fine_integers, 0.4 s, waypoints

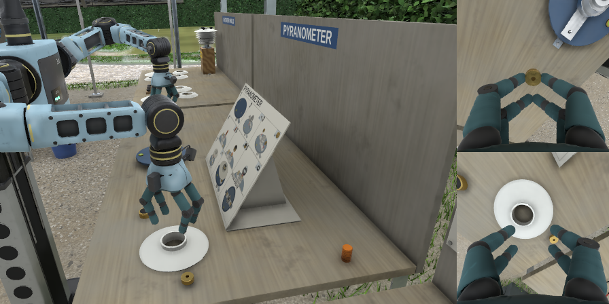R 421 -464 103, 0 1 -100, 79 -61 -1, 53, tips 18 -35 131, 19 34 131, -19 34 131, -19 -34 131. L 421 238 149, 0 0 -100, -86 -51 0, 19, tips 19 18 131, 19 -17 130, -19 -7 127, -19 7 127. Base. Camera 436 -1040 498, 16 90 -41, 98 -19 -3
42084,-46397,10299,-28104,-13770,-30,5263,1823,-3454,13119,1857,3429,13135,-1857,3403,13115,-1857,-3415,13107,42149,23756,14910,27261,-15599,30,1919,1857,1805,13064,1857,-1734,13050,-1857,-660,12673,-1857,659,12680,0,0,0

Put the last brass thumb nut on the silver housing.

42586,-55508,7462,-27280,-15449,13,5226,1812,-3506,13127,1857,3489,13130,-1857,3453,13110,-1857,-3488,13107,42144,23771,14922,27256,-15597,32,460,1857,830,12765,1857,-201,12458,-1857,-333,12536,-1857,329,12510,25,-43,-3
